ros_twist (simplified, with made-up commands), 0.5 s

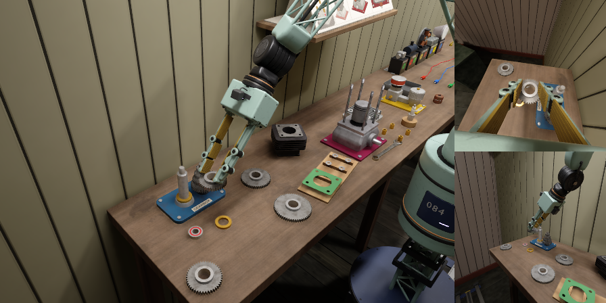R 763 -439 1100, 64 1 -77, 0 -100 -1, 46. Base. Camera 1248 126 1680, -56 -60 -57, -73 68 1

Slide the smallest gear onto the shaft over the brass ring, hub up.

twist: {linear: {x: 0.037, y: -0.175, z: 0.031}, angular: {x: 0.00, y: 0.00, z: 0.00}}
gripper: {position: 0.036}
cmd_vel: {linear: {x: 0.000, y: 0.000}, angular: {z: 0.000}}
